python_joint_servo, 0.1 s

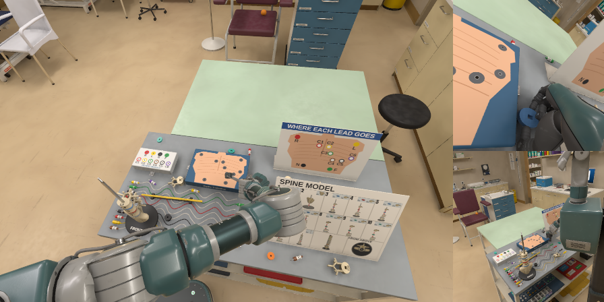R joints 21 75 -74 79 15 -34 115, 373 -568 -5, 1 1 -100, 60 -80 0, 18, tips 16 23 106, 17 67 107, 6 43 74, -10 40 66, -21 39 59. Torso joints 845. Base. Camera -44 -329 969, 56 -15 -82, -33 -94 -5
arm.servo_j([0.366, 1.309, -1.285, 1.375, 0.260, -0.589, 2.007])
arm.gripper.move(0.018)
arm.move_thumb(0.016, 0.023, 0.106)
arm.move_index(0.017, 0.067, 0.107)
arm.move_middle(0.006, 0.043, 0.074)
arm.move_ring(-0.010, 0.040, 0.066)
arm.move_little(-0.021, 0.039, 0.059)
torso.move(0.845)
base.move(0.000, 0.000, 0.000)

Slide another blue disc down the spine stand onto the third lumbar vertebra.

arm.servo_j([0.366, 1.305, -1.286, 1.372, 0.262, -0.589, 2.004])
arm.gripper.move(0.001)
arm.move_thumb(0.018, 0.030, 0.104)
arm.move_index(0.019, 0.062, 0.105)
arm.move_middle(0.006, 0.043, 0.071)
arm.move_ring(-0.010, 0.040, 0.063)
arm.move_little(-0.021, 0.039, 0.057)
